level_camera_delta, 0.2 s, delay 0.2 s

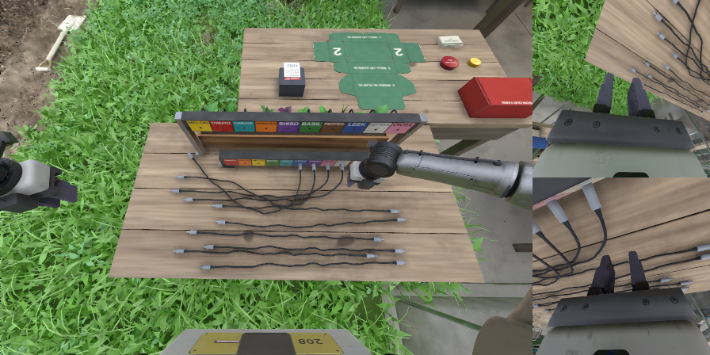R 314 632 230, 0 100 1, 99 0 -13, 25. L -450 405 114, 0 100 0, 94 0 34, 25. Base. Head 0 69. Camera 739, 0 93 36, 100 0 0

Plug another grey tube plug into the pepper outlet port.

R540473442500537500500 L500500500 B500500500 E500500
